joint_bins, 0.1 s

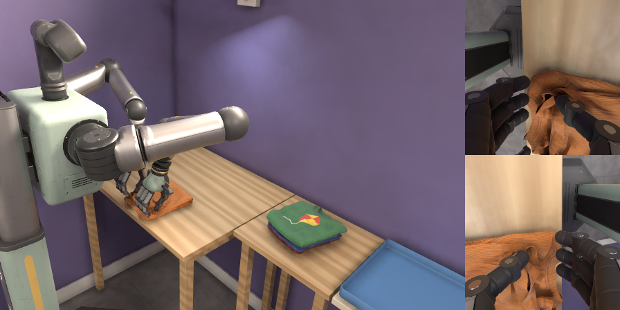R joints 101 25 -112 132 -63 7 13, 300 -64 41, -21 8 -97, -98 -3 21, 31, tips 0 -25 145, 23 24 147, 0 24 146, -23 24 147. L joints 102 27 -111 133 -64 9 14, 299 77 50, -22 -8 -97, 98 -1 -22, 31, tips 0 25 145, 23 -24 147, 0 -24 147, -23 -24 147. Torso joints 673. Base. Camera -255 -1026 788, 64 64 -43, 73 -68 6

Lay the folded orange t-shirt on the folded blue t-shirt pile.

127 128 128 128 128 130 129 67 128 126 128 128 130 128 128 130 128 128 130 128 127 129 128 128 128 130 129 67 128 130 128 128 126 128 128 126 128 128 126 128 128 128 128 128
